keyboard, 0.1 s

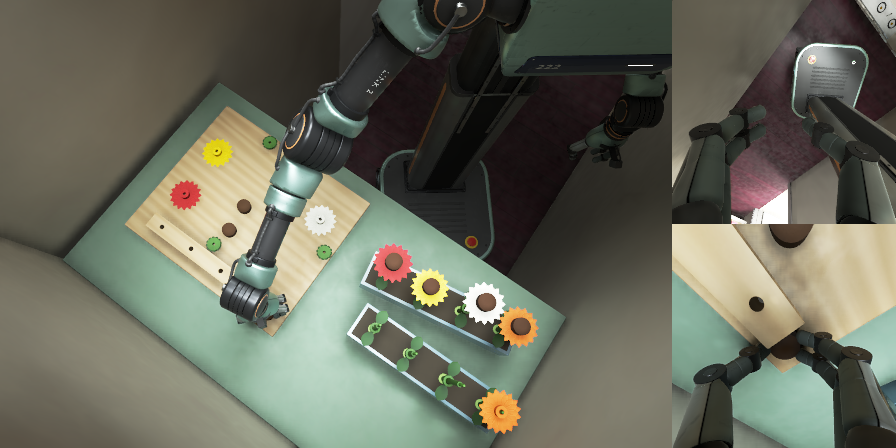R -154 1138 87, 4 100 -4, 94 -2 33, 26, tips 0 -23 145, 12 21 146, -12 20 146. L 646 1156 488, 3 100 0, -100 3 -3, 39, tips 0 29 145, 12 -28 147, -12 -28 147. Base. Camera 1168, 1 97 25, 100 -1 0

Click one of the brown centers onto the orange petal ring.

R> x15
